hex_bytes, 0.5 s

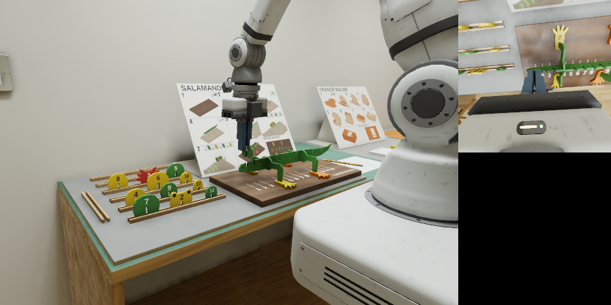R 41 166 750, 0 100 0, 80 0 60, 4. Base. Camera 293, 1 24 97, 100 -2 0

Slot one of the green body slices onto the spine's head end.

8128088597EA8127F0FFD800800800
